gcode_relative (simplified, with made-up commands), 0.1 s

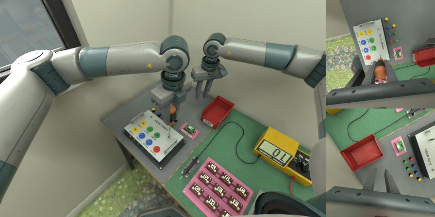R 605 -312 124, 1 0 -100, 1 100 0, 30. L 451 -114 191, 0 0 -100, 48 -88 0, 29. Base. Head -12 49. Camera 133 -19 631, 64 -13 -76, -21 -98 0

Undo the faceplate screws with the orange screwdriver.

T1 G91 G1 X-0.4 Y0.1 Z0.2
T2 G91 G1 X-0.4 Y0.7 Z0.1 A0.3 B0.0 C-11.9 S0.0
